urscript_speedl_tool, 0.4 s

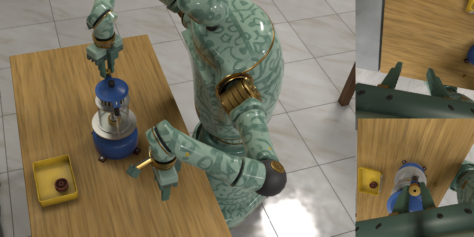R -178 1069 1129, 0 100 0, 67 0 74, 24. L 9 1091 708, 0 100 1, -31 -1 95, 55. Base. Camera 1361, 4 75 66, 100 -5 0

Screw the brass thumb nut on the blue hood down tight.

speedl(in_tool([-0.002, -0.001, 0.000, 0.01, 0.00, 2.01]), a=5) # right
rq_move(254) # right
speedl(in_tool([0.000, 0.000, 0.000, 0.00, 0.00, 0.00]), a=5) # left
rq_move(127) # left
set_base([0.000, 0.000, 0.000])
